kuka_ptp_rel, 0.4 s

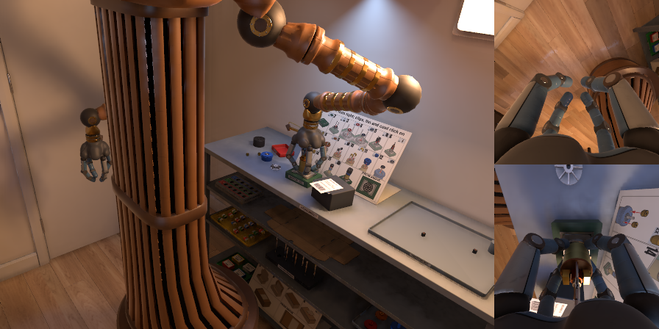R joints 44 70 -121 115 57 -72 123, 494 -123 858, 0 1 -100, 75 -66 0, 47, tips 0 -32 178, 33 0 178, 0 34 178, -34 0 178. L joints 44 44 127 102 -35 -76 20, -115 559 702, 0 0 -100, 99 17 0, 30, tips 0 25 179, 24 0 179, 0 -25 179, -25 0 179. Torso joints 483. Base. Camera -652 -1023 1589, 60 66 -45, 76 -65 5

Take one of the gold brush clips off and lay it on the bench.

R: GRIP(56.9)
R: SET_thumb({thumb_x 0.0, thumb_y -9.5, thumb_z 1.4})
R: SET_index({index_x 9.5, index_y 0.0, index_z 2.1})
R: SET_middle({middle_x -0.1, middle_y 7.4, middle_z 1.2})
R: SET_ring({ring_x -11.1, ring_y 0.7, ring_z 2.4})
L: GRIP(30.3)
